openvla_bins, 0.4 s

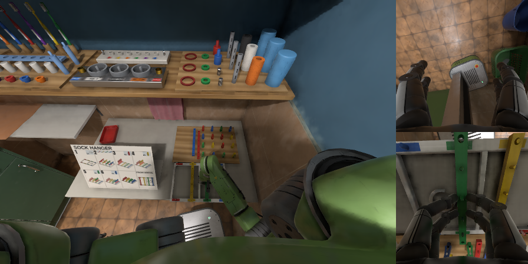R 52 290 793, 0 58 82, -100 -1 1, 11, tips 19 -13 145, 18 14 145, -18 14 145, -18 -14 145. L -441 546 574, 0 58 82, 23 -79 56, 126, tips 18 74 147, 18 -74 147, -18 -74 147, -18 74 147. Base. Head -12 54. Camera 1656, 0 -58 -81

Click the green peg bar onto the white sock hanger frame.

128 134 137 128 127 128 0 128 128 128 128 128 128 128 128 128 128 128 128 128 128 128 128 128 128 255 128 128 128 128 128 128 128 128 128 128 128 128 128 128 128 128 128
